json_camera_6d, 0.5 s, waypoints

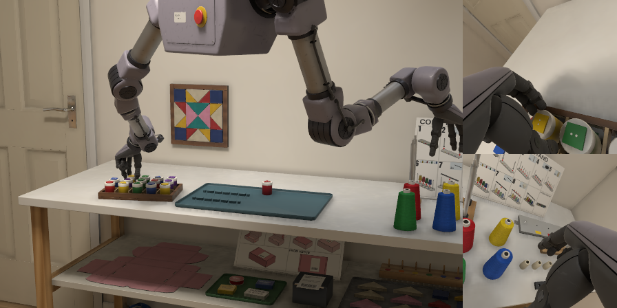R 588 -12 1787, 0 98 20, 79 -12 60, 96, tips 15 -12 123, 26 105 124, 5 106 125, -16 106 122, -40 102 103. L -363 84 2381, 0 98 20, 62 15 -77, 45, tips 15 -17 125, 23 -77 126, 5 -76 125, -11 -40 63, -27 -39 56. Base. Camera 610, 0 -98 -20
{"right": {"position": [0.588, -0.012, 1.787], "rotation": [-0.610, -0.158, 0.776, 0.792, -0.124, 0.598], "gripper": 0.096, "thumb": [0.015, -0.012, 0.123], "index": [0.026, 0.105, 0.124], "middle": [0.005, 0.106, 0.125], "ring": [-0.016, 0.106, 0.122], "little": [-0.040, 0.102, 0.103]}, "left": {"position": [-0.363, 0.084, 2.381], "rotation": [0.783, -0.123, 0.610, 0.622, 0.155, -0.767], "gripper": 0.045, "thumb": [0.015, -0.017, 0.125], "index": [0.023, -0.077, 0.126], "middle": [0.005, -0.076, 0.125], "ring": [-0.011, -0.040, 0.063], "little": [-0.027, -0.039, 0.056]}, "base": [0.000, 0.000, 0.000]}

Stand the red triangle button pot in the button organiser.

{"right": {"position": [0.588, -0.012, 1.787], "rotation": [-0.610, -0.158, 0.776, 0.792, -0.124, 0.598], "gripper": 0.096, "thumb": [0.015, -0.012, 0.123], "index": [0.026, 0.105, 0.124], "middle": [0.005, 0.106, 0.125], "ring": [-0.016, 0.106, 0.122], "little": [-0.040, 0.102, 0.103]}, "left": {"position": [-0.348, 0.047, 2.371], "rotation": [0.829, -0.112, 0.548, 0.560, 0.166, -0.812], "gripper": 0.045, "thumb": [0.015, -0.016, 0.125], "index": [0.024, -0.077, 0.126], "middle": [0.005, -0.077, 0.125], "ring": [-0.012, -0.040, 0.065], "little": [-0.027, -0.038, 0.060]}, "base": [0.000, 0.000, 0.000]}
